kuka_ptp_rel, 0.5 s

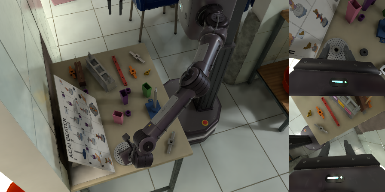R joints 134 58 -125 119 -62 25 -98, 453 -179 247, 10 32 -94, 95 -31 0, 46. L joints 88 58 -132 37 -40 71 -155, 531 530 71, 22 -60 -77, -94 -35 0, 47. Torso joints 723. Base. Camera 568 1048 1240, -12 -55 -83, -98 22 0

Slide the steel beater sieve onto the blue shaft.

R: PTP_REL {A1 -7.53, A2 16.18, A3 -0.44, A4 4.96, A5 1.59, A6 -19.14, A7 12.78}
L: PTP_REL {A1 -0.27, A2 -0.16, A3 0.05, A4 -0.31, A5 0.21, A6 0.18, A7 0.13}
